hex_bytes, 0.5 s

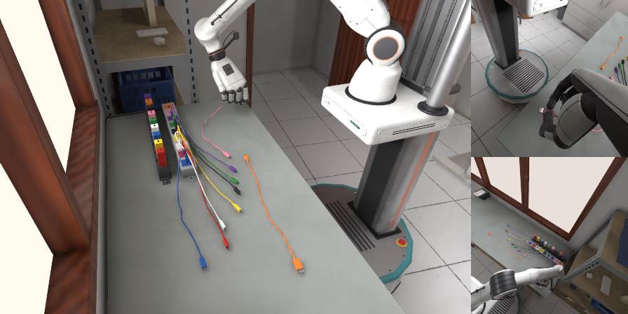R 6 610 1190, 6 94 33, 55 24 -80, 1, tips 26 50 155, 27 81 158, 9 64 89, -14 61 79, -32 59 72. Base. Camera 651, 0 61 80, 100 0 0

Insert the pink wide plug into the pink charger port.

75E7D9766A714EC77BFFF7F67F98127F480A80C800800800800800800800800800800800800
